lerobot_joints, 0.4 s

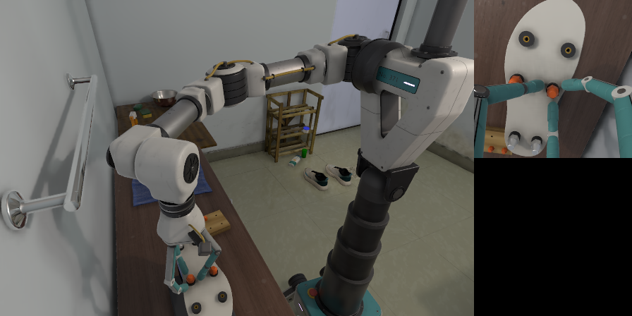R joints 85 3 -89 59 -95 88 -117, 584 119 180, 0 0 -100, 99 -14 0, 28, tips 0 -20 199, 17 10 200, -18 10 199. Torso joints 435. Base. Camera 585 476 701, -24 -81 -54, -96 29 0
{"j1.pos": 84.9, "j2.pos": 3.4, "j3.pos": -88.8, "j4.pos": 58.8, "j5.pos": -95.1, "j6.pos": 87.8, "j7.pos": -116.5, "grip.pos": 16, "thumb_x.pos": 0.0, "thumb_y.pos": -20.1, "thumb_z.pos": 199.3, "index_x.pos": 17.5, "index_y.pos": 10.1, "index_z.pos": 199.6, "middle_x.pos": -17.9, "middle_y.pos": 10.3, "middle_z.pos": 199.1, "t1.pos": 435.2, "forward.pos": 0.0, "left.pos": 0.0, "turn_left.pos": 0.0}

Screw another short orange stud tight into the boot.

{"j1.pos": 85.2, "j2.pos": 3.4, "j3.pos": -89.4, "j4.pos": 58.6, "j5.pos": -94.4, "j6.pos": 87.5, "j7.pos": -146.4, "grip.pos": 7, "thumb_x.pos": 0.0, "thumb_y.pos": -11.9, "thumb_z.pos": 199.3, "index_x.pos": 9.7, "index_y.pos": 5.7, "index_z.pos": 199.6, "middle_x.pos": -10.8, "middle_y.pos": 5.7, "middle_z.pos": 199.1, "t1.pos": 435.2, "forward.pos": 0.0, "left.pos": 0.0, "turn_left.pos": 0.0}
